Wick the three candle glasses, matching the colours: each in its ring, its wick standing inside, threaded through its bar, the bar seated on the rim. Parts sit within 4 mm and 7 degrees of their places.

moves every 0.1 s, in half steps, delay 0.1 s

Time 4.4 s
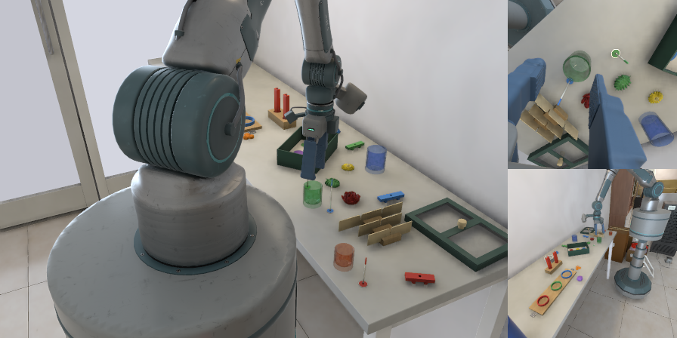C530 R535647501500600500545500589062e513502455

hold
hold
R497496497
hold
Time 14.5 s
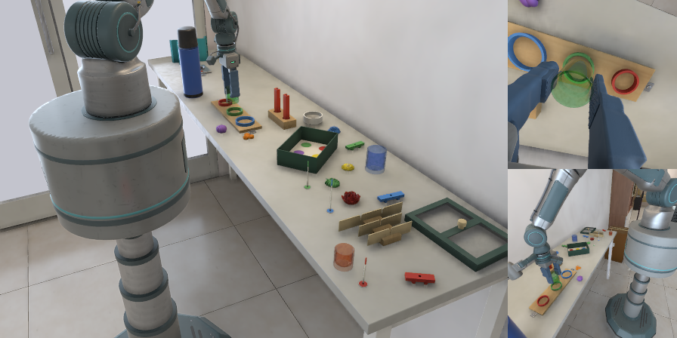C530 R472652650500600499460501592047e450518588

hold
hold
R501504496
R505512494
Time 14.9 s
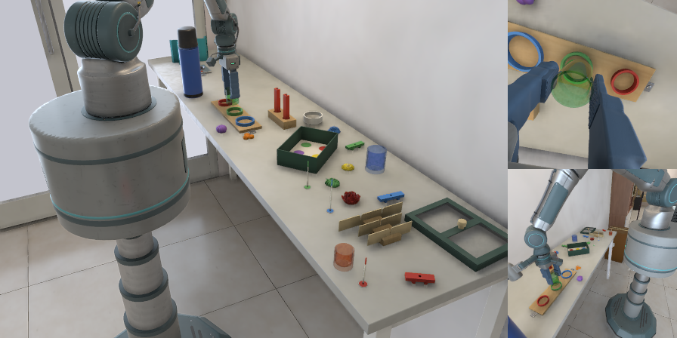C530 R472653650500600500460500592047e450518588

R506520492
R506520492
R503522495
R501520498
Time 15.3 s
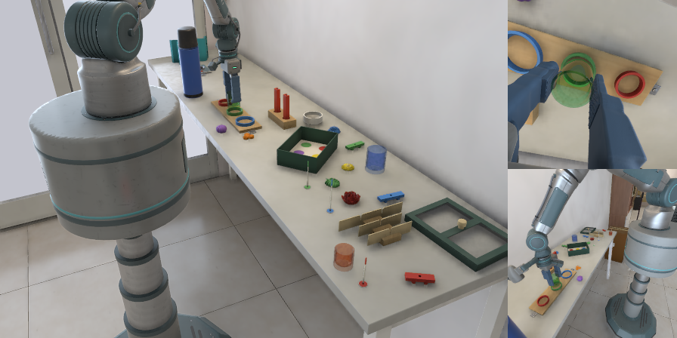C530 R474657649500600500460500592047e452522589

R499520498
R499518496
R499510496
hold
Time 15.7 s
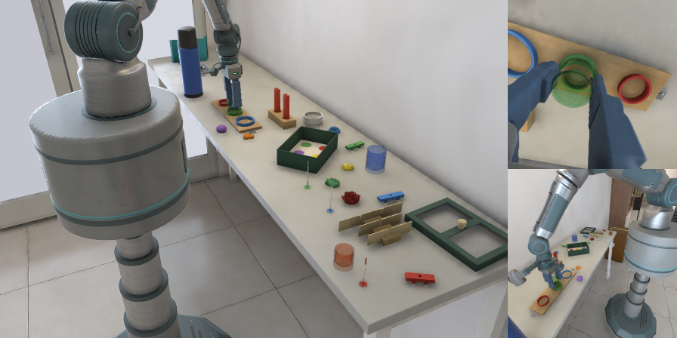C530 R474662649500600500460500592047e452524590

hold
R498498499500500500512
hold
hold
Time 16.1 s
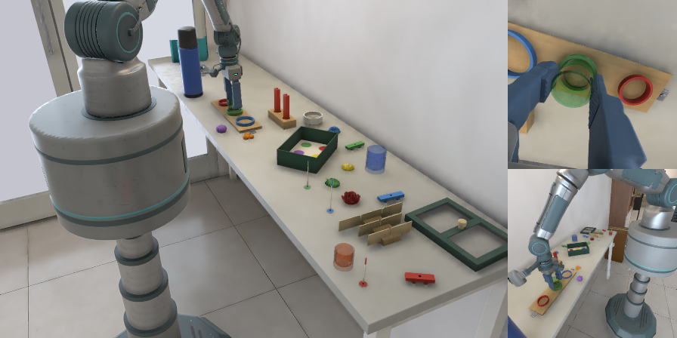C530 R474662649500600500460500592055e452525590

hold
R499490498
R498478501
R496462501
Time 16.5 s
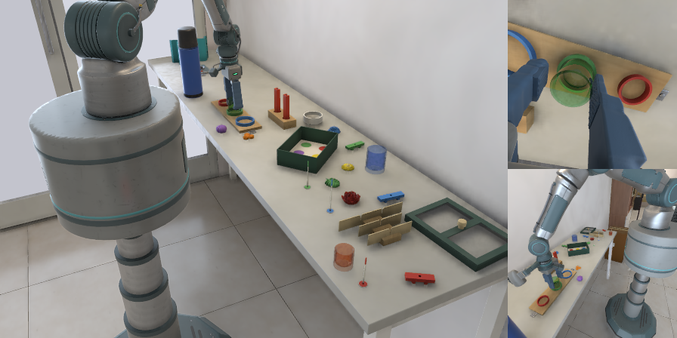C530 R474661649500600500460500592059e452524590

R496444499
R501440489500500500495
R508448472
R517464447
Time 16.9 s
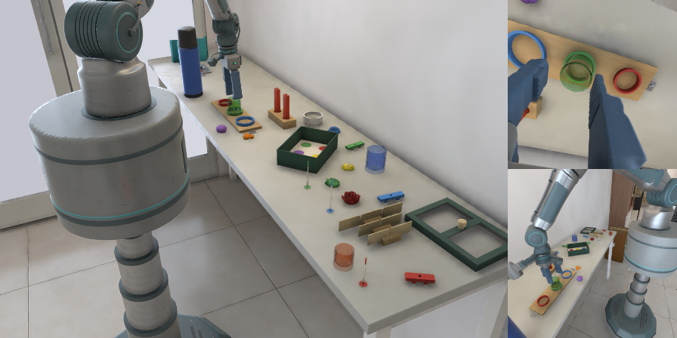C530 R474651648500600500460500592056e451517588

R526472419500502500500
R530480399500504500500
R533486392500508500500
R533492392498510501500
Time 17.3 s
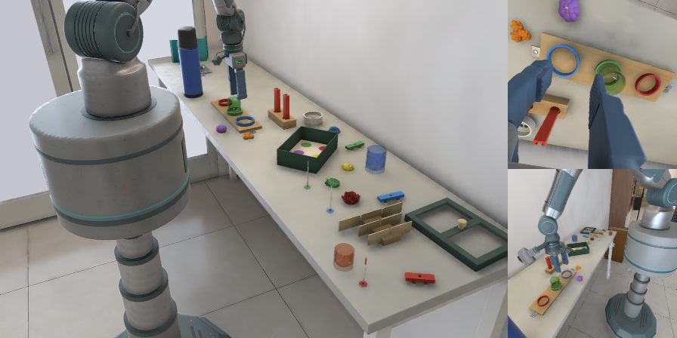C530 R481646629500600501463499593054e456503578

R533496392498510501500
R534498392498510501500
R534498390498512501500
R534496390498512501500
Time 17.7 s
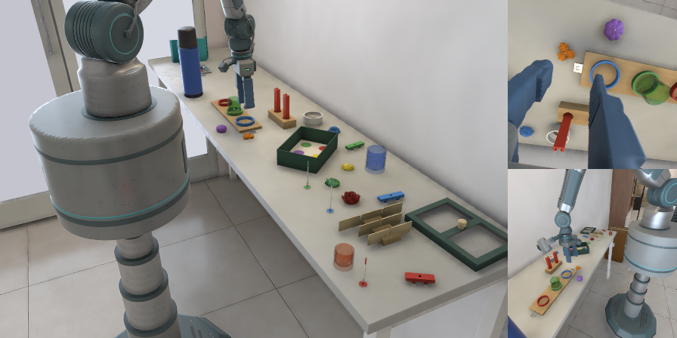C530 R488646606500600500470500596054e464496568

R534498390499512498500
R534498392499512498500
R533498392498512501500
R534496392498512501500
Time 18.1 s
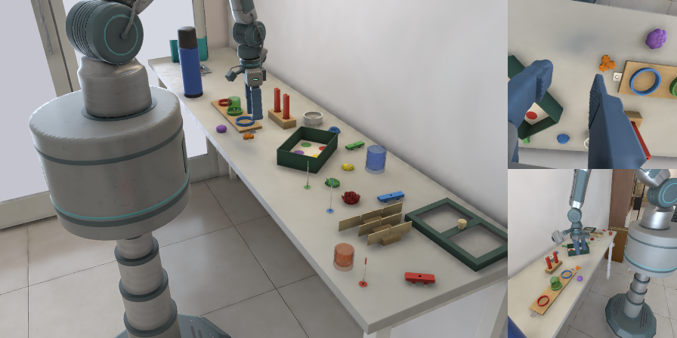C530 R496646584500600501479499598054e472492557

R534498392498512499500
R534498390498512499500
R534498390499512498500
R534496390500512500500
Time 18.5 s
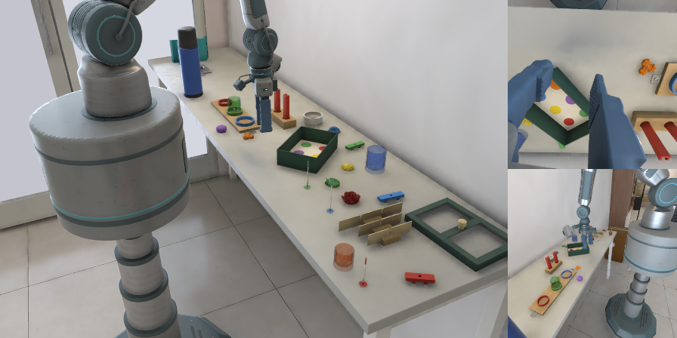C530 R504646561500600501488500599054e481489544

R534498390498512501500
R534498392498512499500
R534498392498512499500
R534498392498512501500
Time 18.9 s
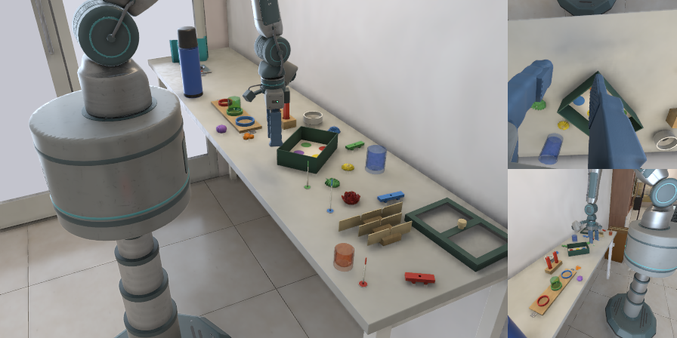C530 R510645541500600500495500600054e487488532

R534498392498512501500
R534498392499512498500
R534496392499512498500
R536496391498512501500
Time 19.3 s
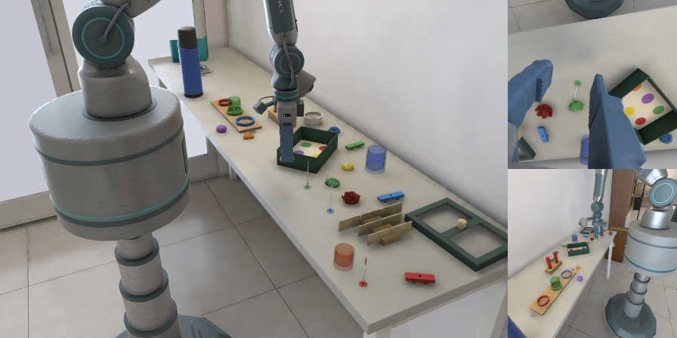C530 R518645516500600501505499600054e493488511

R536498391498512501500
R534498392498512499500
R534498392498512499500
R535498394498512499500
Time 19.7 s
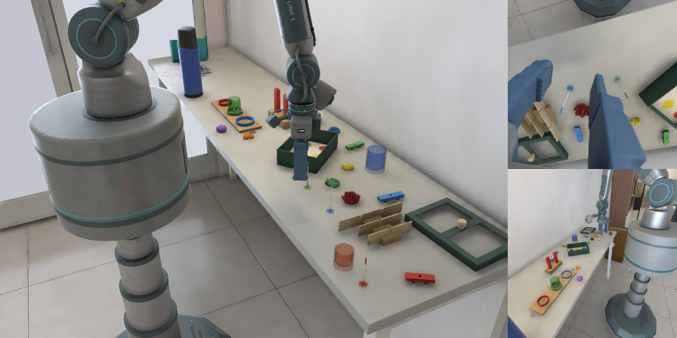C530 R525645496500600501513499599054e495489498

R535498394498512501500
R535496394498512501500
R535498394498512499500
R533500394498510499500
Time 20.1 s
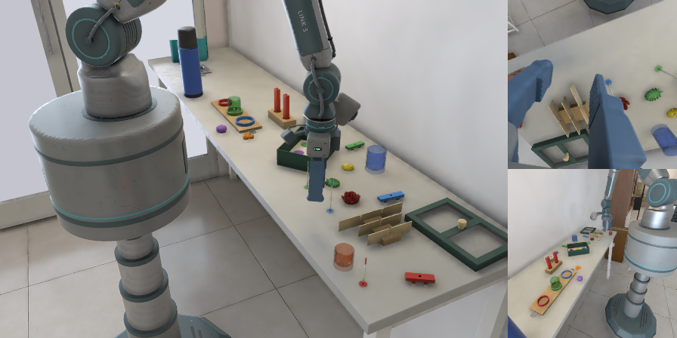C530 R534645470500600501523499597054e496493479

R533502394498508499500
R532506399498506501500
R530512405498504501500
R523518424498504499500
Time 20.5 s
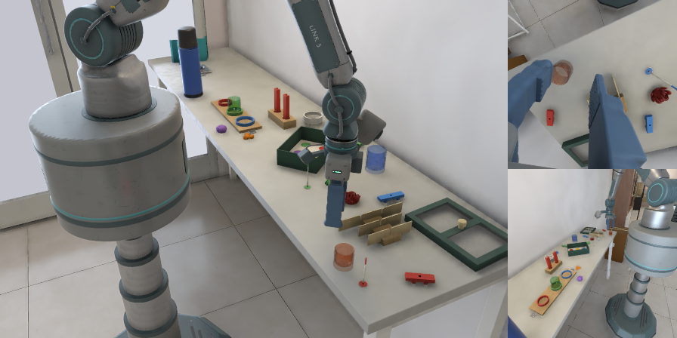C530 R541647449499600500527500596054e496500466

R513522452
R504518480
R501508496
R498500501
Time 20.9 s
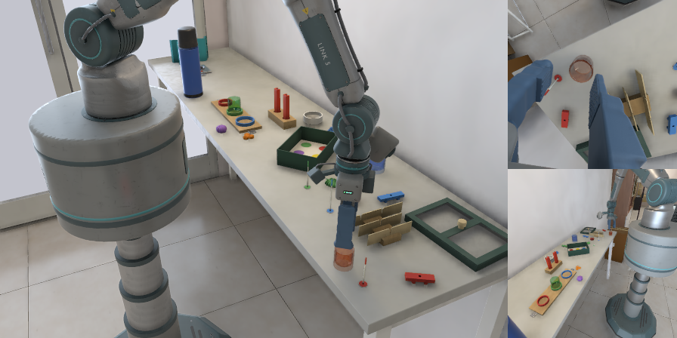C530 R544651442500600500529500596054e498505462

hold
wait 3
R497496505
hold
hold
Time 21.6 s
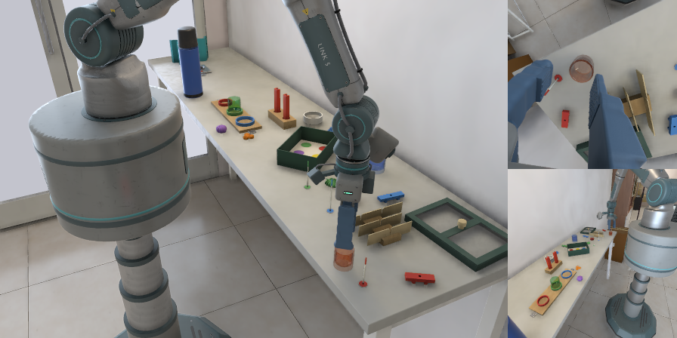C530 R544651442500600500529500596054e498505462

hold
R497508503
R497520503
R497534505
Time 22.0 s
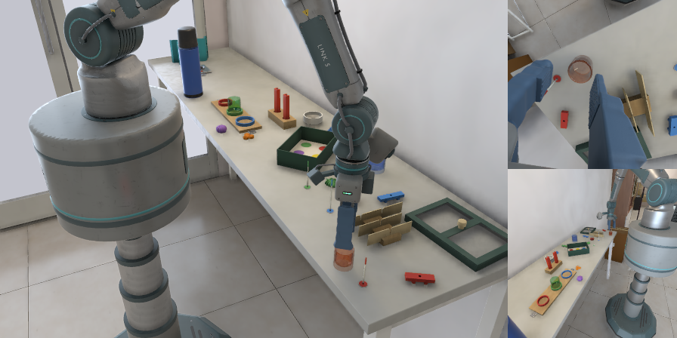C530 R543654443500600500529500596054e499506462

R499542504
R497546505
R499540502
R498528501
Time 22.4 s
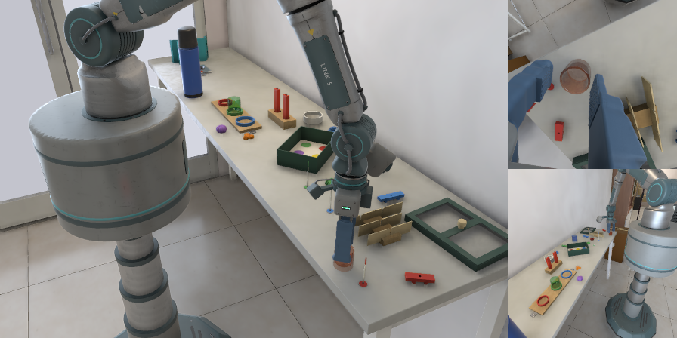C530 R543662443500600500529500596054e501512461

R498518501
R498508501
hold
hold
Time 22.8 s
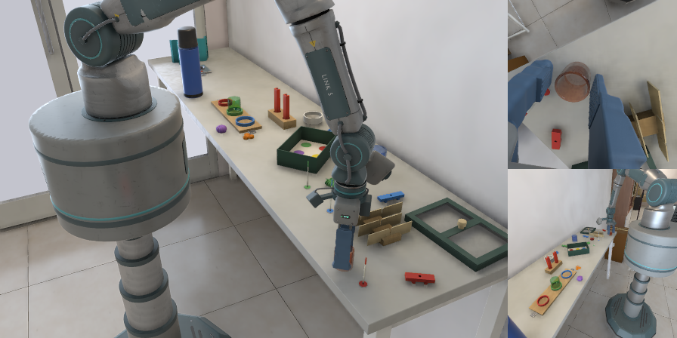C530 R544666443500600499529501596054e503516461

R496498501500500500481
hold
hold
hold
hold
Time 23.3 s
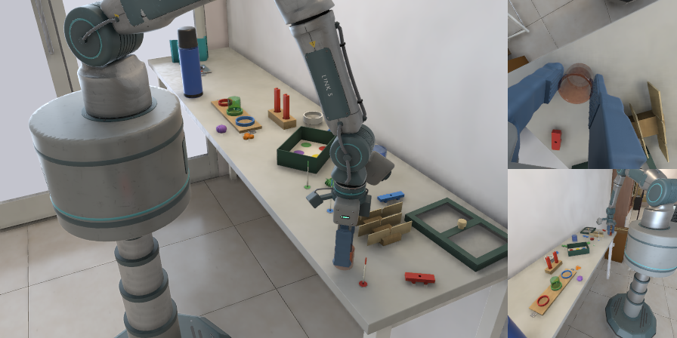C530 R543666443500600500529500596040e503516461

hold
R498494501500500500494
R498486501
R499474502
R497460503
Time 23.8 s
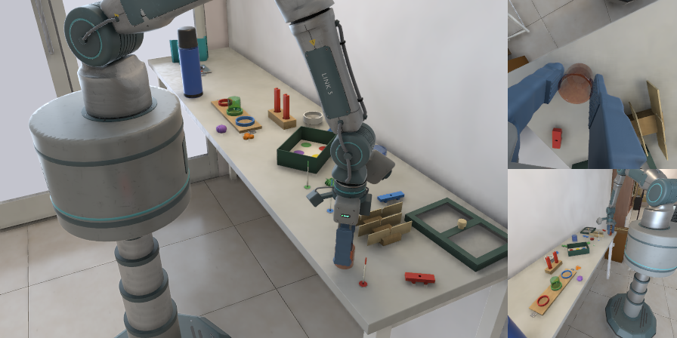C530 R543664443500600500529500596040e502515461

R496450501
R496454501
R498464501
hold
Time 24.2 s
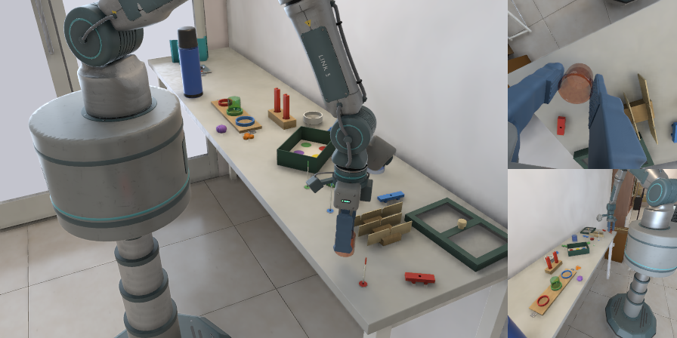C530 R543656443500600500529500596040e499508462

R498492501
hold
hold
R494490514
R488484531
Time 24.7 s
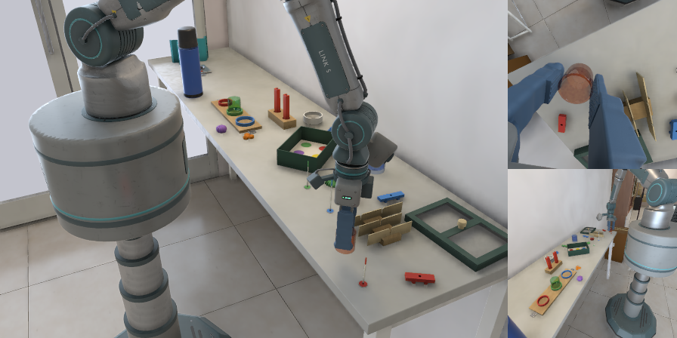C530 R543655443500600500529500596040e499507463

R479480556500498500500
R472482579
R466486596500496500500
R462488603502494499500
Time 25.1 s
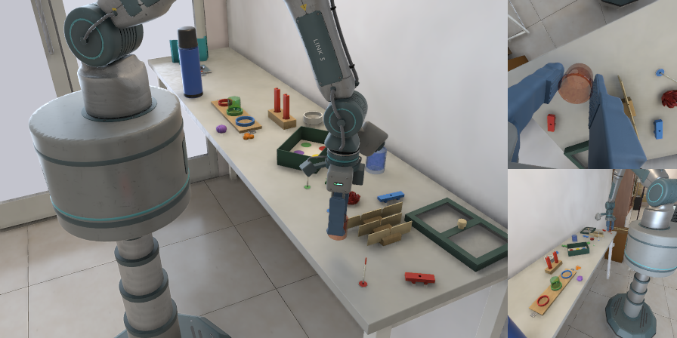C530 R539652456500600499528501596040e499500472

R463488605502492499500
R461490606502492501500
R463492607501492502500
R461492608500490500500
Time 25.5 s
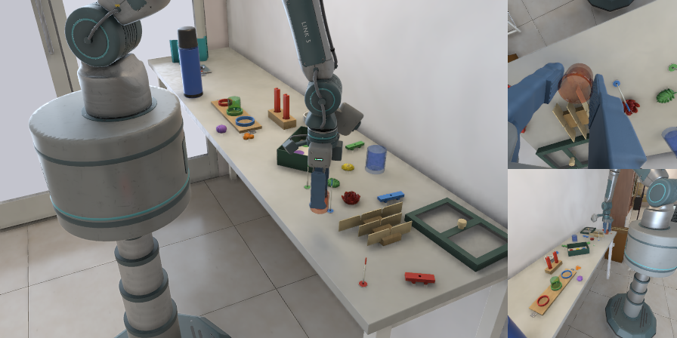C530 R531650478500600500522500598040e498495486

R461492608502490499500
R461492606502490499500
R463492605502490501500
R463492607501488502500
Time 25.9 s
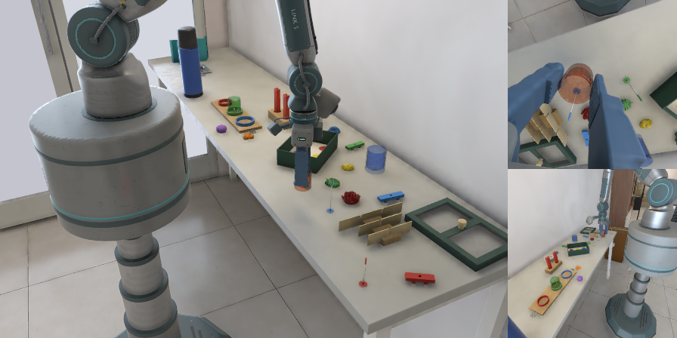C530 R523649500500600499515501599040e497492502

R463492607500490500500
R463492605502490499500
R461492606502490499500
R463492605502488501500
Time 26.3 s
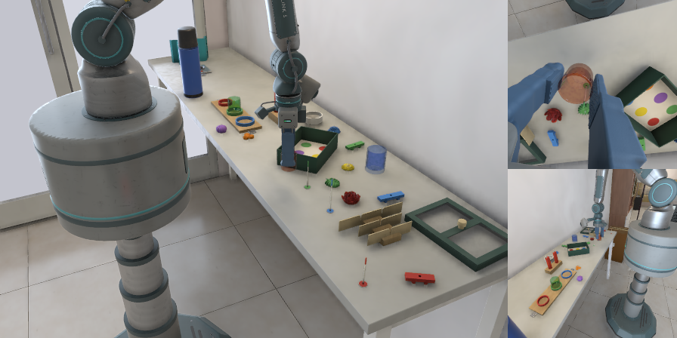C530 R516647522500600499507501600040e493490519

R463492607502490501500
R463492607502490499500
R463492605500490500500
R463490605500490500500
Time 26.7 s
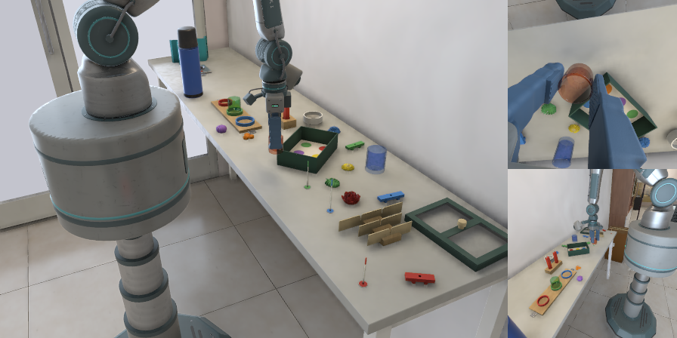C530 R508646545500600499499501600040e486489536

R463492605502490501500
R463492605502488501500
R464492605502488501500
R464490605502490499500
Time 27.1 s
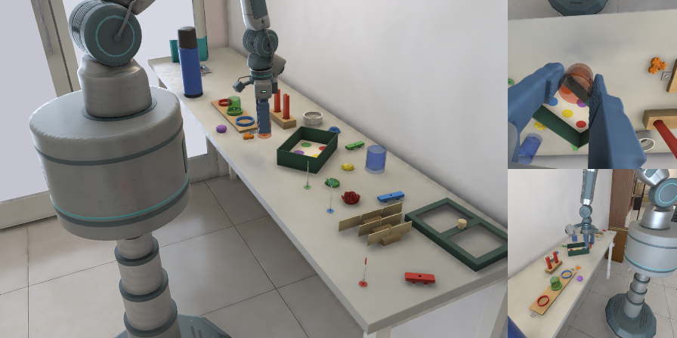C530 R501645564500600499493501600040e479489547

R464492605502490499500
R464492605502490501500
R464490603502490501500
R464490603502490501500
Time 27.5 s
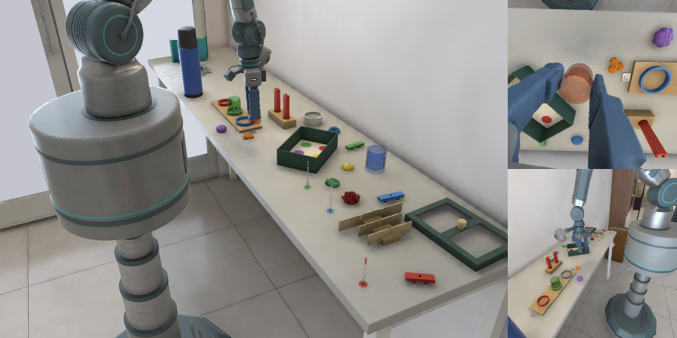C530 R493644586500600499485501599040e469491559

R464492603502490499500
R464492603502490499500
R464490603502490501500
R464490603501490502500
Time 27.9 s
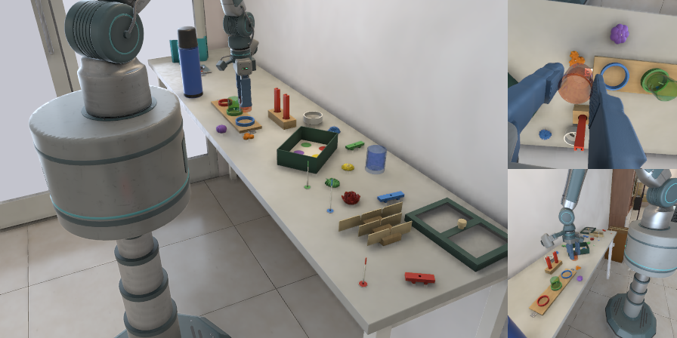C530 R485643611500600499477501597040e459496571

R464490603500488500500
R462490603502488499500
R462490603502490501500
R463492601502490501500
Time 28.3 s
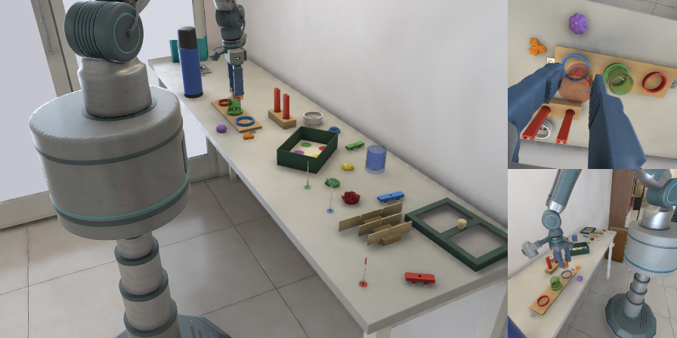C530 R477641634500600499469501595040e452503580

R463496601502490499500
R463502601502492499500
R465512598502492499500
R467522593
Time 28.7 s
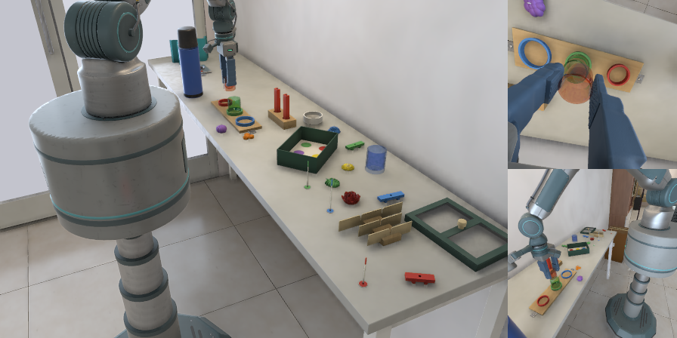C530 R470641653500600498463501593040e448512587

R472536575504496501500
R481548556
R488546531502498499500
R495536512
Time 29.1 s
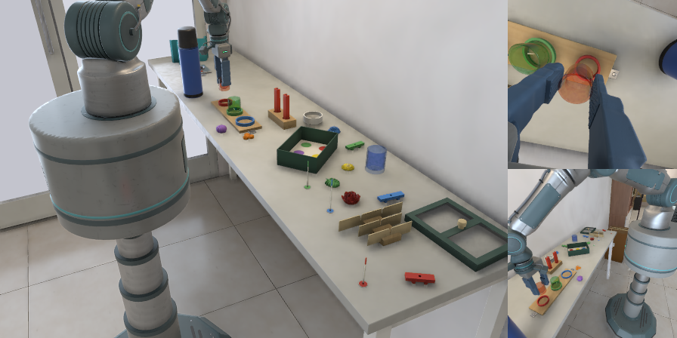C530 R464651671500600499460501592040e444532595

R498518501502500499500
hold
hold
hold
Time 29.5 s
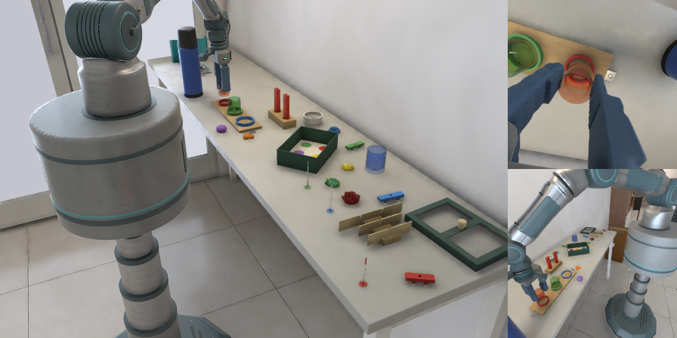C530 R464654672500600500460500592040e444535596

hold
hold
R500496494
R500496492
R500496494
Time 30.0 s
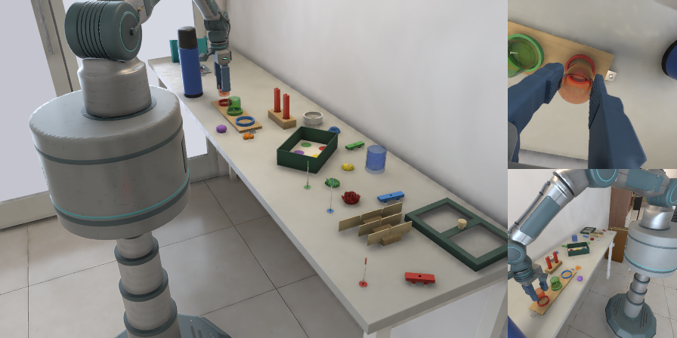C530 R464654671500600500460500592040e444534595

hold
hold
R499510496
R499522496
R501532496
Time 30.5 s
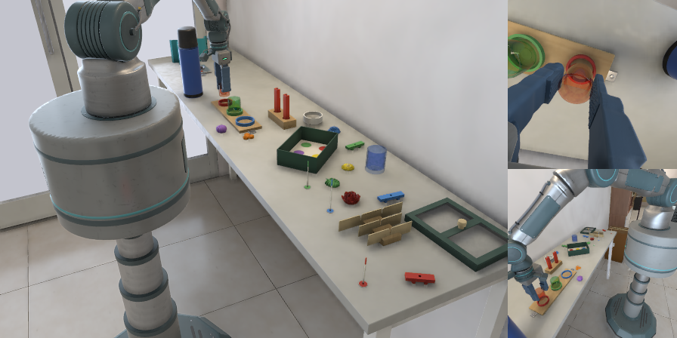C530 R464656671500600499460500592040e444536596

R501530498
R499528498
R498520499
R497510497
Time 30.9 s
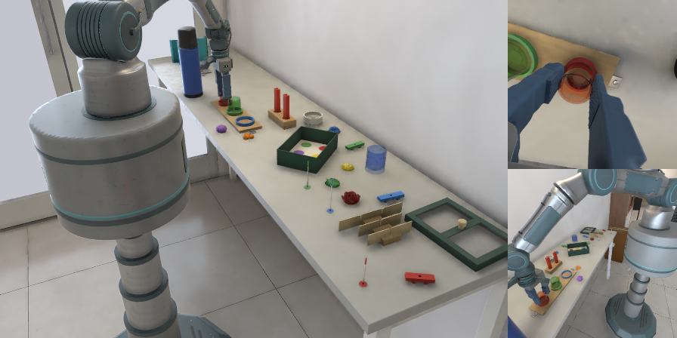C530 R464663671500600500460500592040e444541596

R499500496
hold
hold
R499500496500500500510
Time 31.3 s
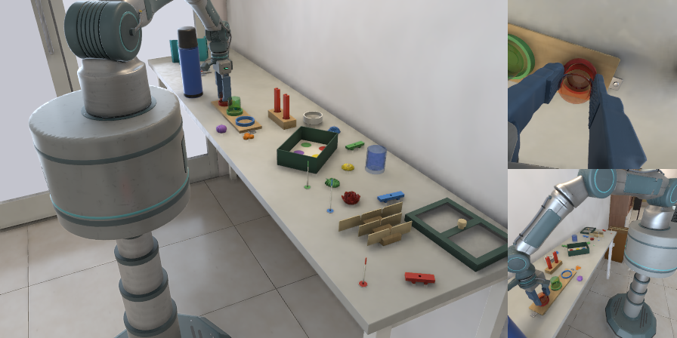C530 R464664671500600500460500592040e444542597

hold
hold
hold
R498488499
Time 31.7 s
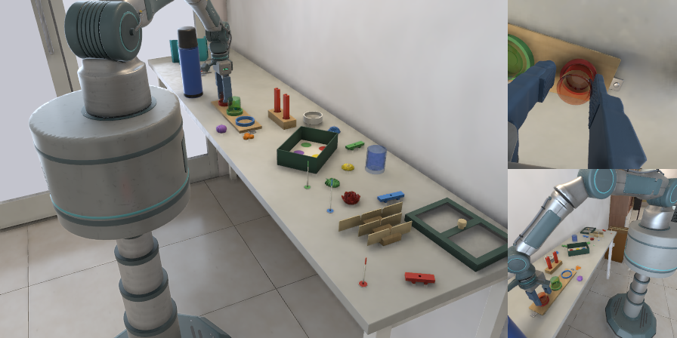C530 R464664671500600499460500592050e444542597

R496478501
R498458501
R499438498
R507424488502500499520
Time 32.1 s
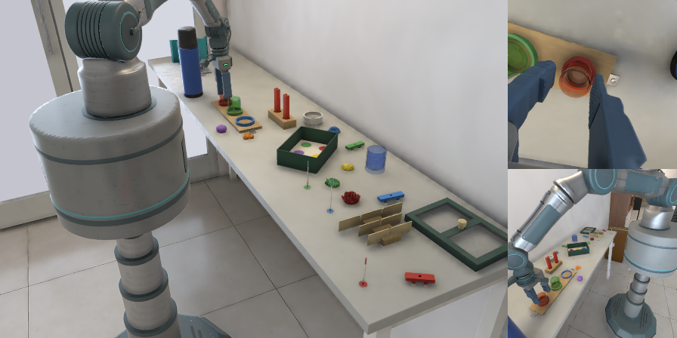C530 R464659672500600499460500592050e444539596

R517424474
R535430456
R551442439498500501500
R561456425
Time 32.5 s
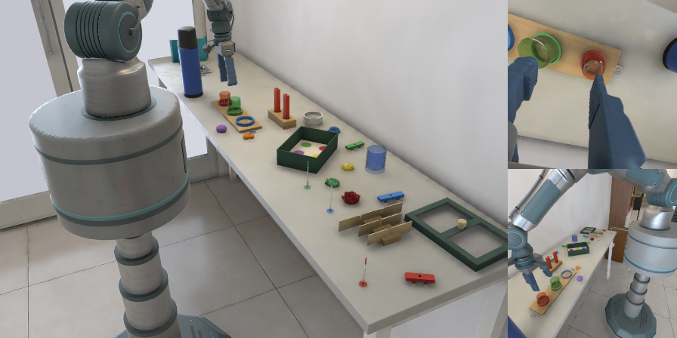C530 R469644666500600501460500592070e446524592

R568468419
R571476416
R572482414
R572486414
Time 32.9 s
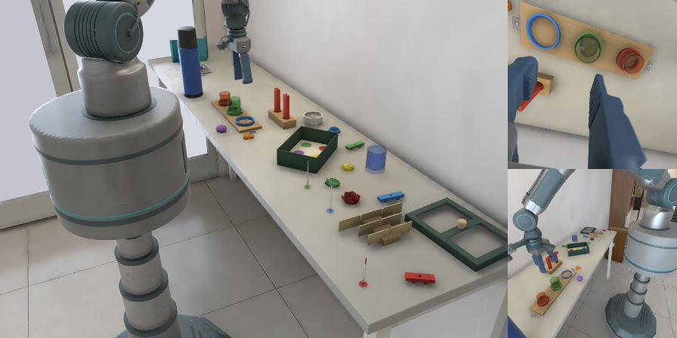C530 R486638647500600500460500592070e456509581

R572488414
R572490414
R572490414
R572490412
